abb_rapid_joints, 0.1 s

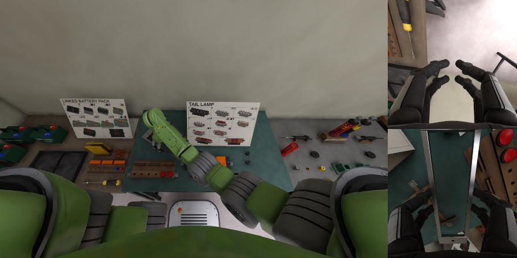R joints -44 30 14 55 138 122 33, 469 182 96, 2 2 -100, -86 51 -1, 73, tips 19 -45 147, 18 45 146, -18 44 147, -18 -45 147. L joints 89 -28 65 73 44 -125 -37, 88 588 125, 1 15 -99, -99 -14 -3, 10, tips 18 13 146, 18 -13 146, -18 -13 146, -18 13 146. Torso joints 835. Base. Head 0 57. Camera 101 3 818, 55 0 -84, 0 -100 0
T_ROB_R: MoveAbsJ [-44.2,30.5,14.3,55.0,138.1,121.7,32.7], vmax, fine, tool0;
T_ROB_R: g_MoveTo 73.5;
T_ROB_R: Set_thumb [18.8,-44.8,146.6];
T_ROB_R: Set_index [18.4,44.7,146.5];
T_ROB_R: Set_middle [-18.4,44.3,146.5];
T_ROB_R: Set_ring [-18.4,-45.2,146.6];
T_ROB_L: MoveAbsJ [89.1,-28.1,64.6,72.5,44.0,-124.8,-37.0], vmax, fine, tool0;
T_ROB_L: g_MoveTo 10.5;
T_ROB_L: Set_thumb [18.4,13.0,146.0];
T_ROB_L: Set_index [18.4,-13.5,146.4];
T_ROB_L: Set_middle [-18.4,-13.2,146.1];
T_ROB_L: Set_ring [-18.4,13.2,146.4];
Set_torso [834.5];
Set_base [0.0,0.0,0.0];
Set_head [0.0,56.9];

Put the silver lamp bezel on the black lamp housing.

T_ROB_R: MoveAbsJ [-44.0,31.6,13.5,53.8,138.7,120.8,33.0], vmax, fine, tool0;
T_ROB_R: g_MoveTo 58.5;
T_ROB_R: Set_thumb [18.8,-19.0,142.0];
T_ROB_R: Set_index [18.4,5.2,136.7];
T_ROB_R: Set_middle [-18.4,5.3,137.6];
T_ROB_R: Set_ring [-18.4,-3.6,136.8];
T_ROB_L: MoveAbsJ [88.3,-27.7,64.4,72.1,43.5,-124.6,-36.5], vmax, fine, tool0;
T_ROB_L: g_MoveTo 10.4;
T_ROB_L: Set_thumb [18.4,13.1,146.0];
T_ROB_L: Set_middle [-18.4,-12.7,146.0];
T_ROB_L: Set_ring [-18.4,13.4,146.1];
Set_base [-52.3,-16.8,0.1];
Set_head [0.0,56.8];
